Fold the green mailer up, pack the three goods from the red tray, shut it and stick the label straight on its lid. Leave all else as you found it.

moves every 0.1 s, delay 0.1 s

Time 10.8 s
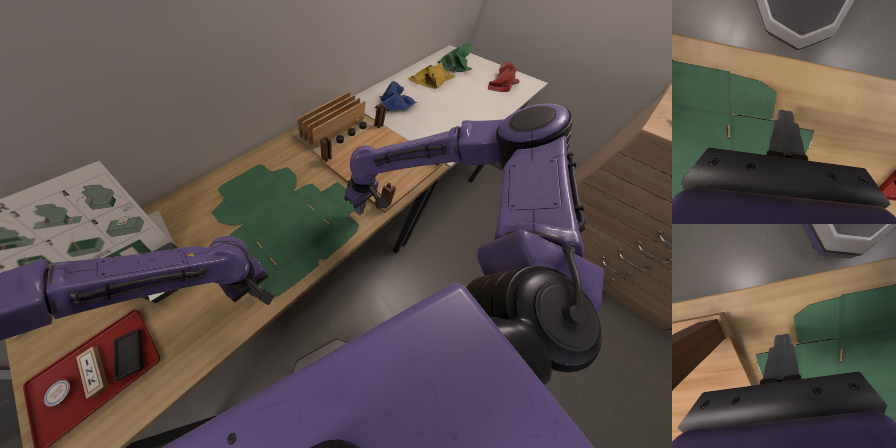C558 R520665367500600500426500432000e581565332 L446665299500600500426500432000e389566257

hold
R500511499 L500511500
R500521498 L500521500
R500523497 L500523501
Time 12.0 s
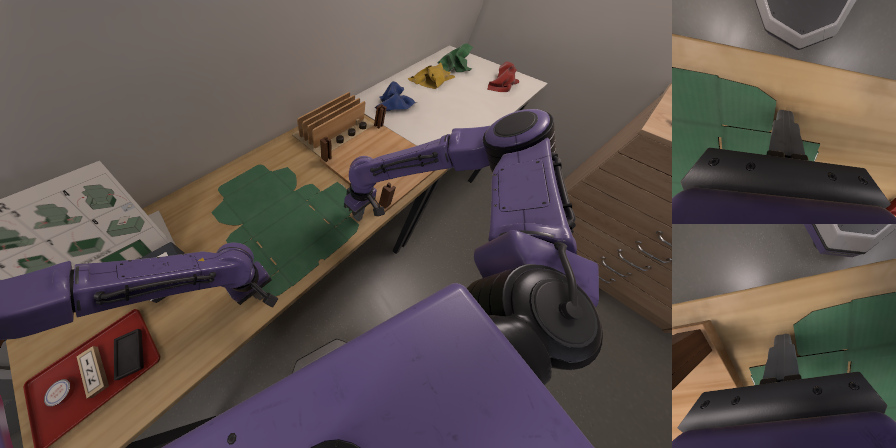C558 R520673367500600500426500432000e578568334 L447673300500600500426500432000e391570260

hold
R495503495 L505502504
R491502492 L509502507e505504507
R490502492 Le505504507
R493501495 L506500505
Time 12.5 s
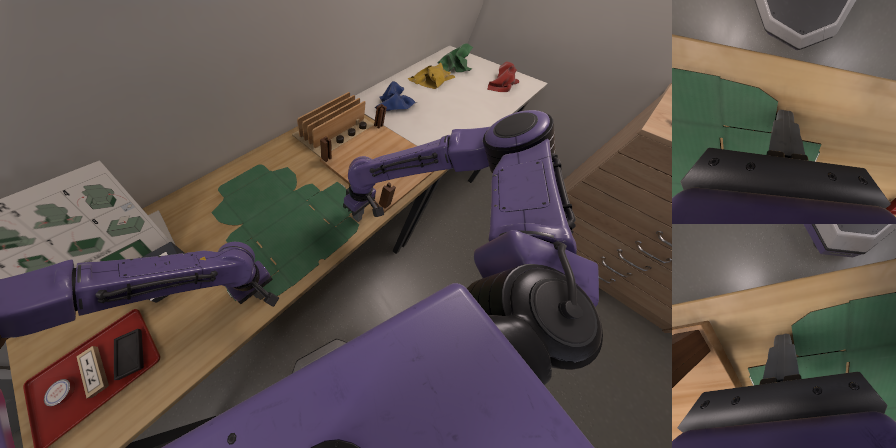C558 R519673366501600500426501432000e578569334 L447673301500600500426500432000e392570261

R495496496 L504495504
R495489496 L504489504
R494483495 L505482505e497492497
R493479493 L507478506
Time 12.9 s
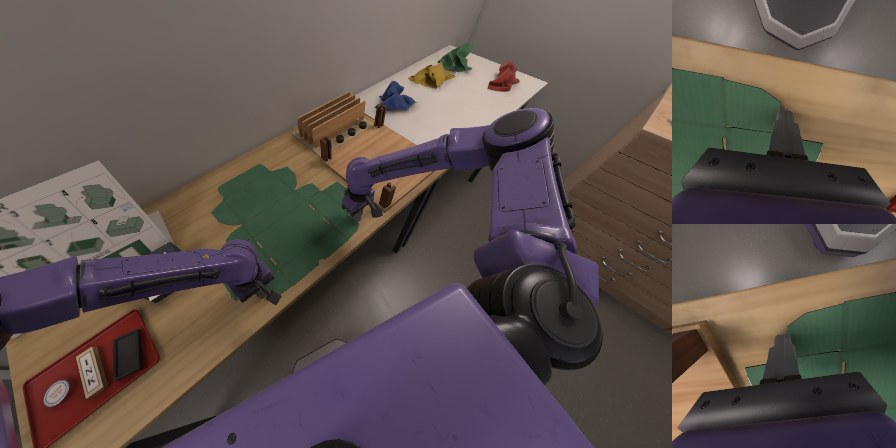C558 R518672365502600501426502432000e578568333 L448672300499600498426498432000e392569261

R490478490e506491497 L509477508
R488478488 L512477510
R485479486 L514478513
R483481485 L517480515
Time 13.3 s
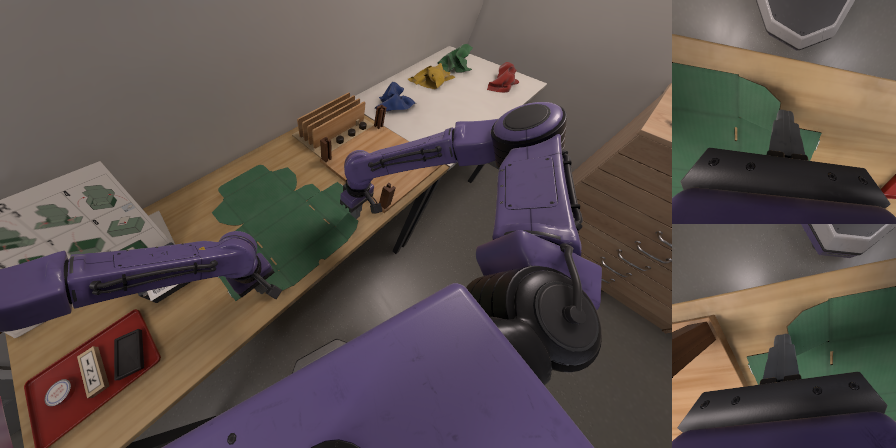C558 R517664364502600501426502433000e580564333 L450664302499600499426498432000e392566261

R482485483 L518484516
R481489483 L519488517
R480493482 L520492518
R480497482 L520496518e517503514
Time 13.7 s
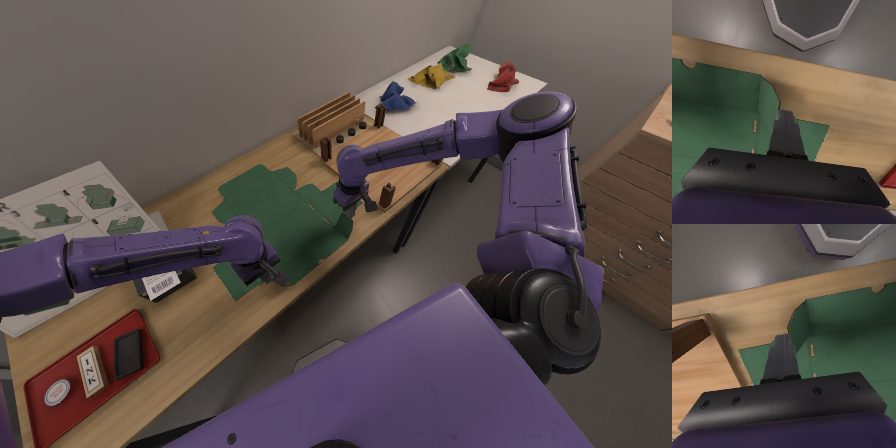C558 R511657359501600501426501433000e579560333 L455657307499600499427499432000e396562264

R480501482 L520500518e517507514
R480506482499499501500 L520505518e517511514
R481511483498499503500 L519511517502500497500
R483516485496499505500e492512504 L517516516504500495500
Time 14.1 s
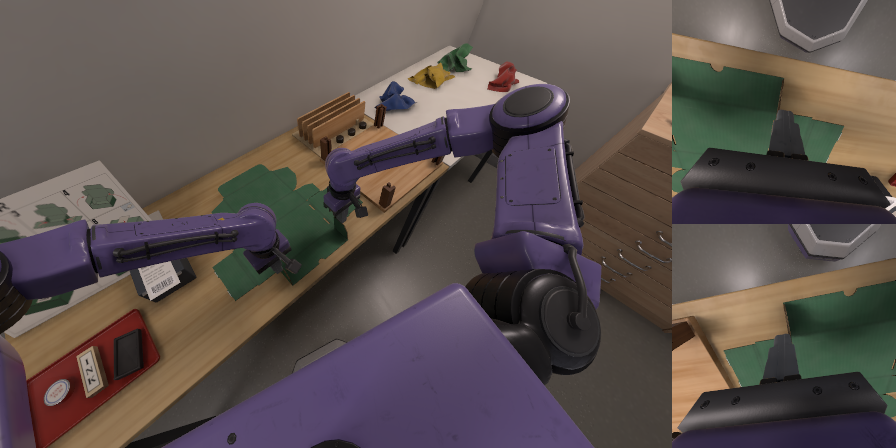C558 R504655353500600500426500433000e574559335 L462655314500600500427500432000e402563269

R485517487494500507500e498517503 L515517514506500493500
R488518489493500508500 L512518511508500492500
R490520490492500509500 L510520508509501491500
R492522492491500510500 L508522508509500490500
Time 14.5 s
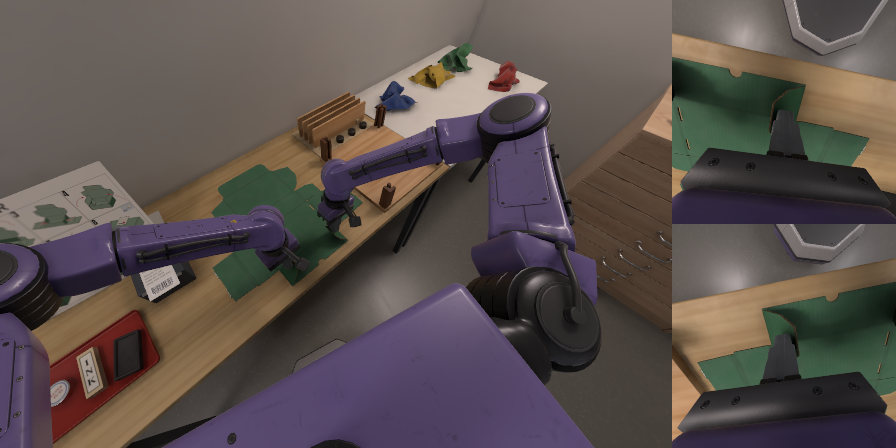C558 R499662347494600494427491432000e573563335 L467661318506600506427509432000e404569270

R492523493491500509500 L507524507508500491500e491523493
R494523495493500508500 L506523506507500492500
R496516496496500505500 L504516504
R498506498 L502505502
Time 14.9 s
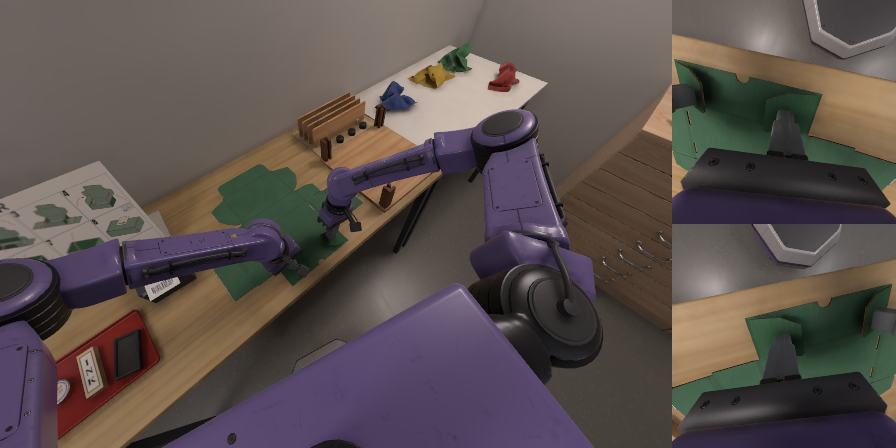C558 R496669345483597484429477434000e574570335 L470669320517597515428523434000e401576268

R500492499502500498500 L500491500498500502500
R501481500505500494500 L499480499495500505500
R505468505508500492500 L495469496493500508500e506476506
R509463509509500491500e501473498 L491464491492500510500e506471503
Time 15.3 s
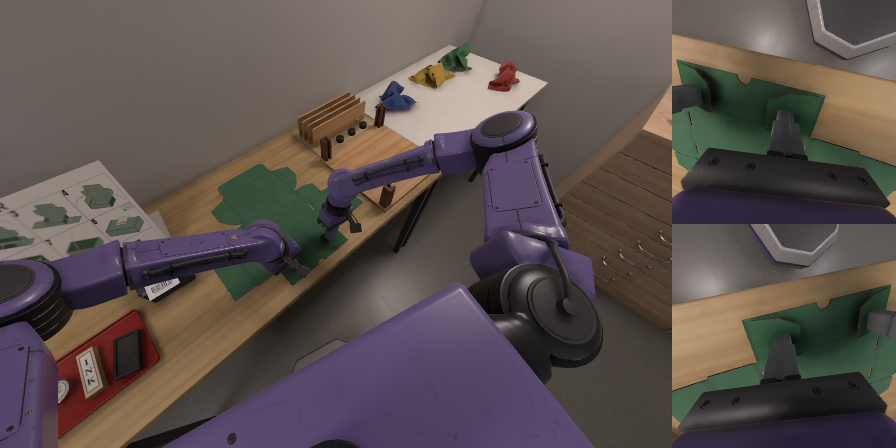C558 R496668344484597485429478434000e573569335 L470668321517598515428522434000e402574269

R515465513508500491500e506477496 L485465485492500510500e500472499
R518471519507500492500e509483495 L479470482492500509500
R518475532507500493500e506486496 L466475486493500507500
R512479545507501494500e499491499 L453479493493500506500
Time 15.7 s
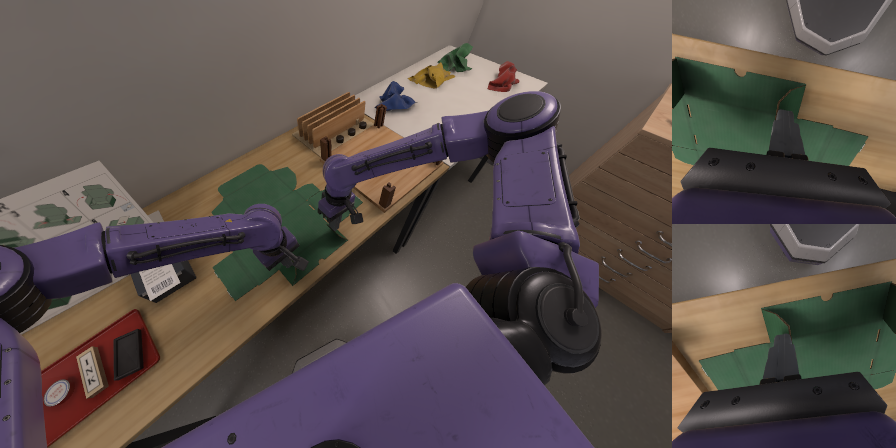C558 R500656349493600495427492432000e575561334 L466656317506600506427508433000e402565269

R499487556506501497500 L443487506495500504500
R486496561505500500500 L439496517
R477502563504500502500 L438503526e483510486
R474504564505500503500e463517509 L438505530e486513489
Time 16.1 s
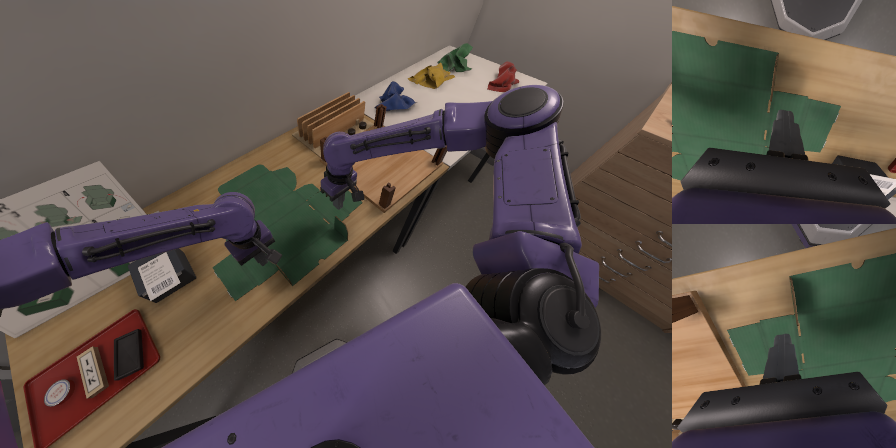C558 R501651366498600502426500432000e572559335 L448651318501600500426501432000e395561263

R474505564505500504500e461521508 L438505530e490515492
R475506563505500504500e458526506 L439506530e494514495
R475512561505500504500 L442512528e498518500
R476520555504500504500 L448520526e502521504
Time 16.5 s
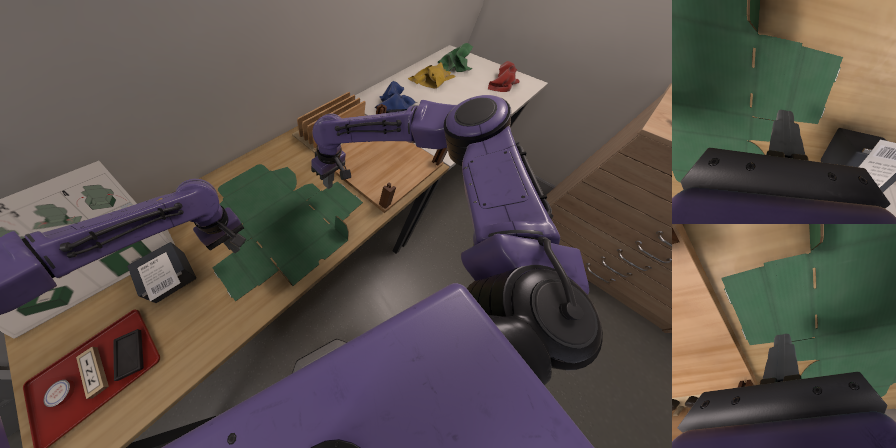C558 R493653388494600506426500432000e558566338 L427653328501600499426500432000e391566259

R482530538 L463530519
R489534521 L479534512
R496526508502500501500 L493525505
hold
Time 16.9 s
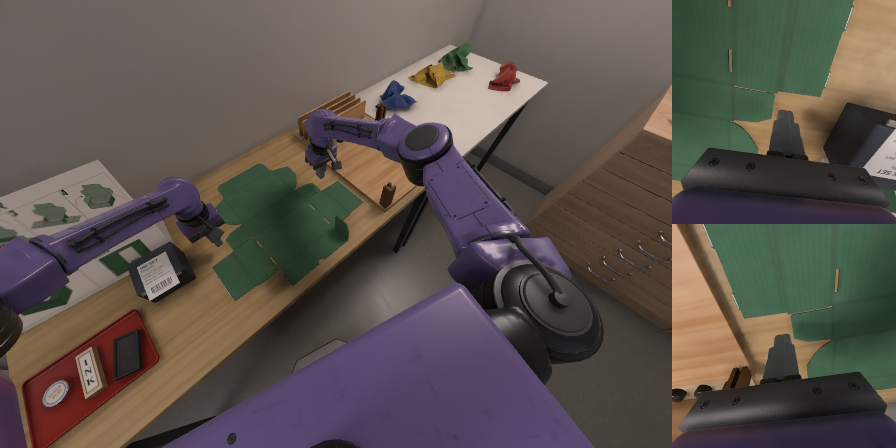C558 R487660403491599508426499432000e542578336 L413661335501600499426500432000e393573261

hold
L501500500
hold
R499502500 L500502501
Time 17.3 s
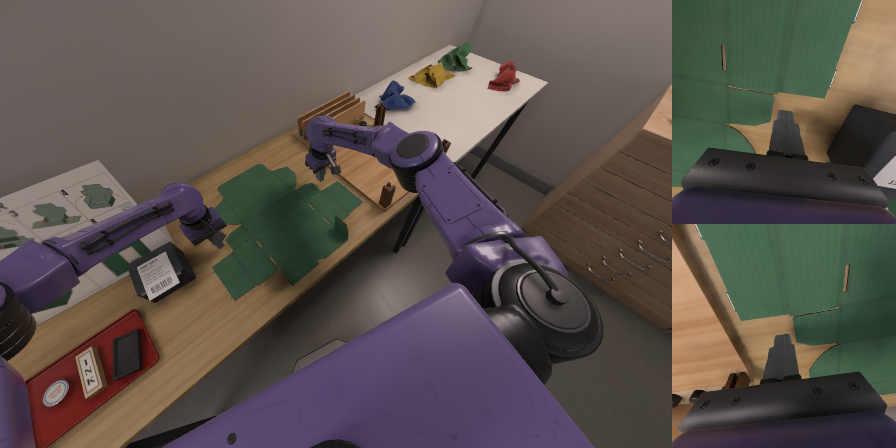C558 R486664404491599510426500432000e540580336 L412664336500600500426500432000e393574262

R499511500 L501511501
R498521500 L502521502e506514503
R498525499 L503525502e508517505
R496521498 L503521503e507516504
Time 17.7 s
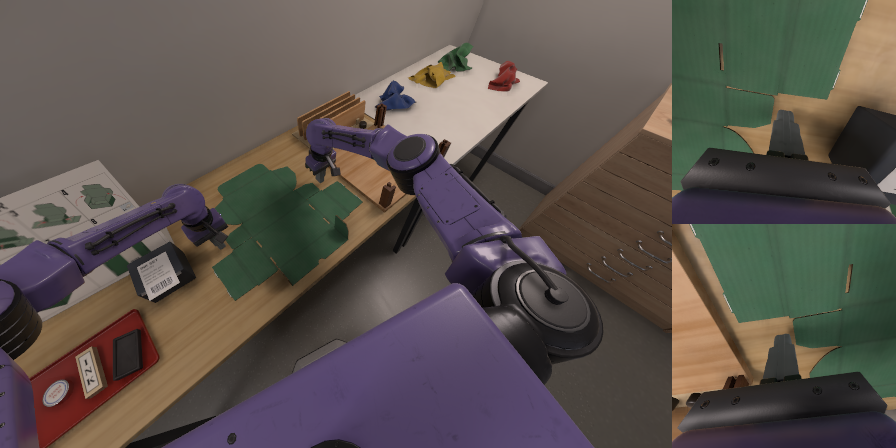C558 R486667404491599510426500432000e538583335 L412667336500600500426500432000e394576263

R494513495 L505512505e508509506
R492505493 L508505507e509505507
R493502493 L508501506e507502506
R494502495 L504501504
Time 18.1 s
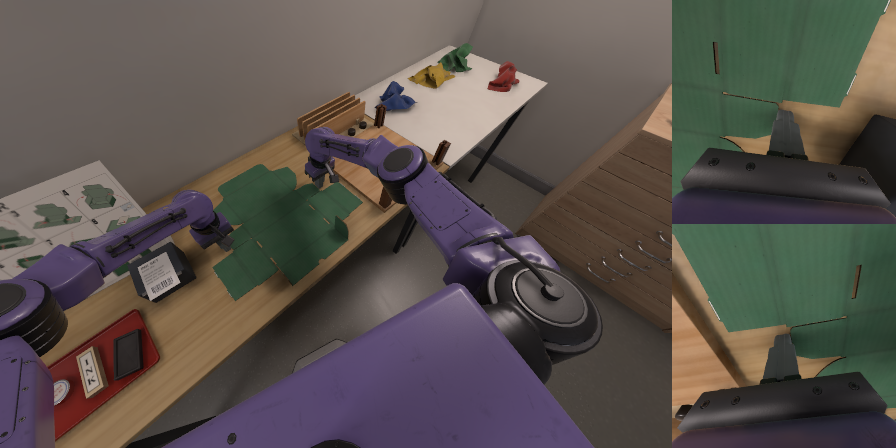C558 R484672403491599510426500432000e535587334 L414673338500600500426500432000e397581265

R492502494 L501501501
R489502492 L499501499
R487502489 L497501497
R485502488 L495501495
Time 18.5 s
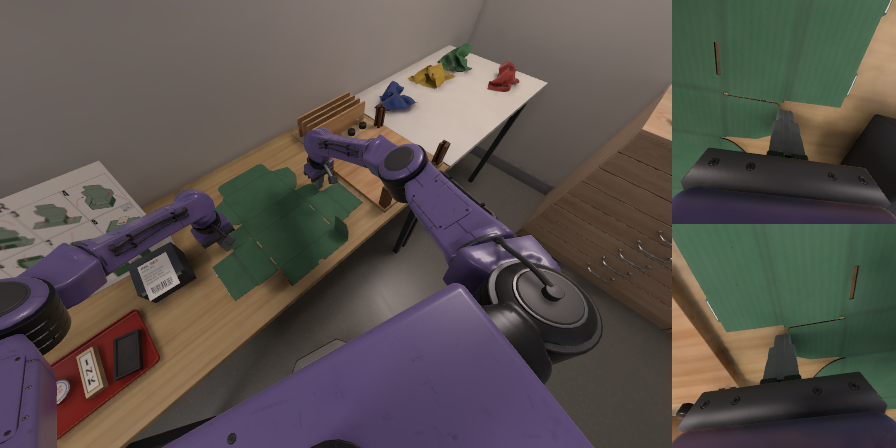C558 R484672402492599511426502433000e535586334 L413673337499600499426499432000e397581265

R485502487 L494501494
R485501487 L495500495
R488496489 L497495497
R490489492 L500488500
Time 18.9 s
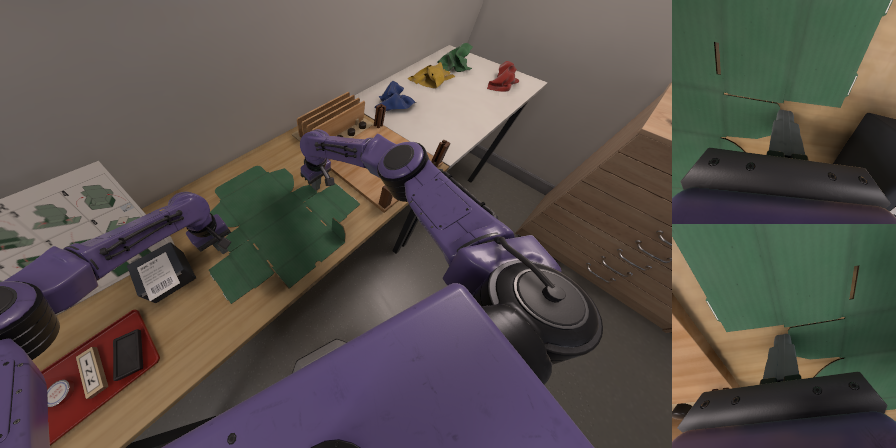C558 R481672400492599511426502432000e535585334 L411673335499600499426499432000e395580263

R492482494 L504482503
R492479493 L507478505
R491478491 L510477507e500491501
R489478489 L513477510e503491504
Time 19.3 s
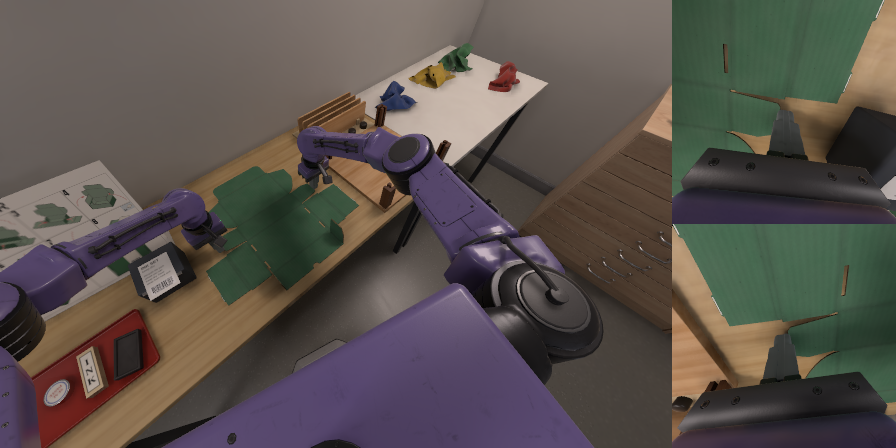C558 R480667399492599511426502432000e537581335 L411668335499600499426499432000e394577262

R486479487 L516478513e506492506
R484482485 L518481515e509494509
R483485484 L519484517e511497510
R482488483 L520488517
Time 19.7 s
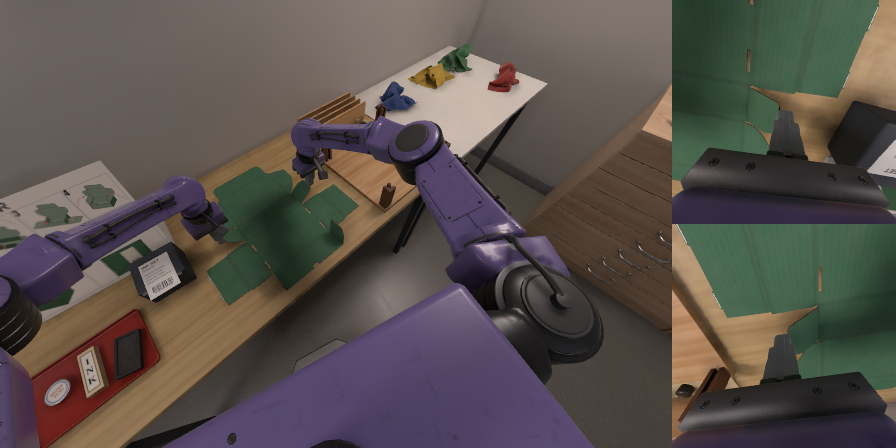C558 R476660396491599511426501432000e539575337 L414660339499600499427499432000e395574264

R481491483 L520492518
R480493483e495495500 L519494517
R480497482e493498499 L519497517
R481500482e493500499 L519501516
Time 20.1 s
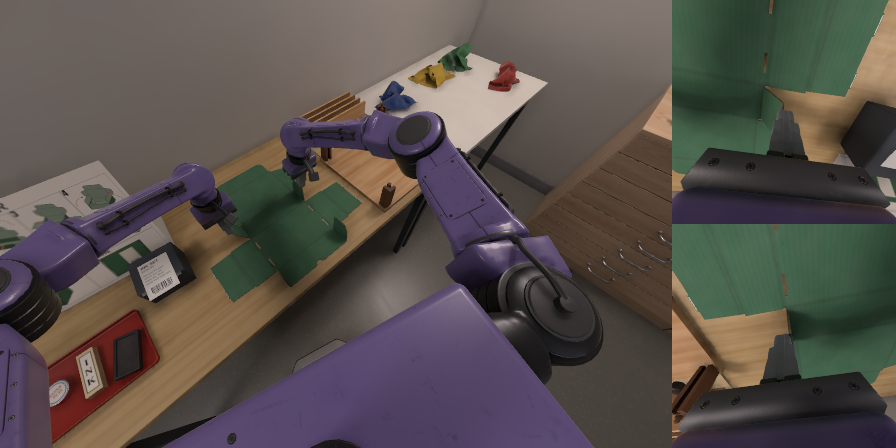C558 R470656389491599510426500432000e537571336 L421656344500600499426500432000e400573268

R482506483498500502500 L518506516502500498500
R483512484496499504500 L517512515504500496500
R486517487494500507500 L514516514507500494500
R488519489493500508500 L512519512508500492500
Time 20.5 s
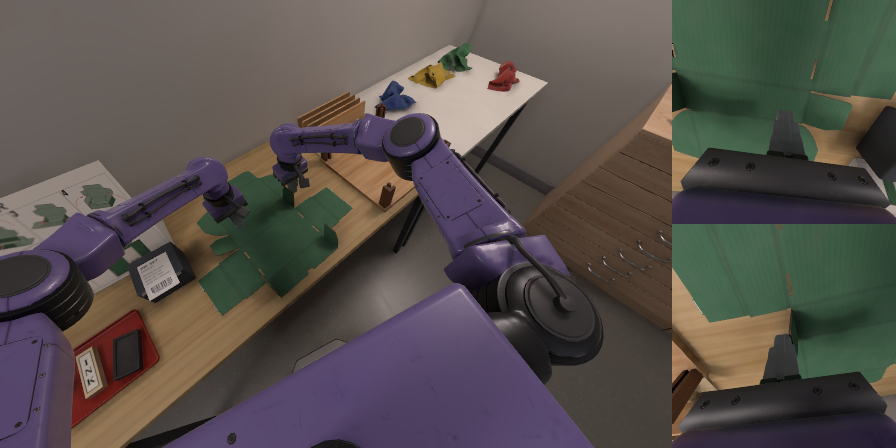C558 R463657383489599508427497432000e535572335 L427658350502600501427502432000e407576272

R490521491492500510500 L509520509509500491500
R492522492491500510500 L508522507509500490500
R493525492491500509500 L507523506509500491500
R493526494493500507500 L506523506507500492500
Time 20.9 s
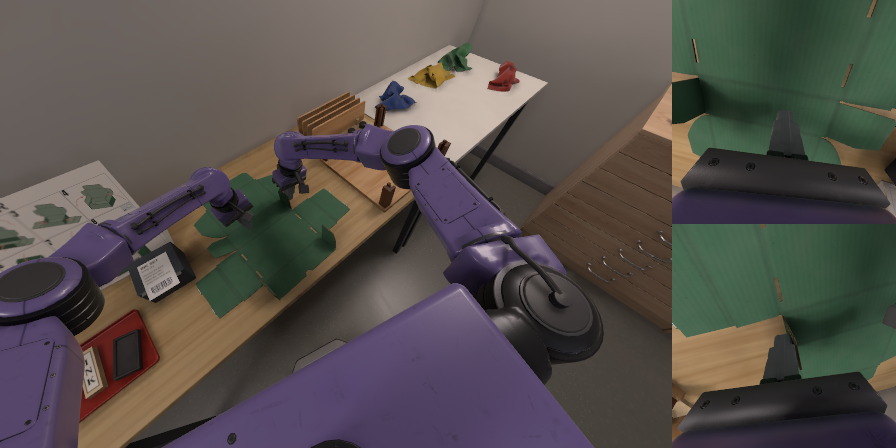C558 R460663380478598499428483433000e535578336 L431664353512599511427516433000e406581272

R495517497496500505500 L503516505505500495500e498515495
R497505498 L502505502502500498500
R500490499502500498500 L500491499499500502500
R502477501505500495500 L499477498495500506500
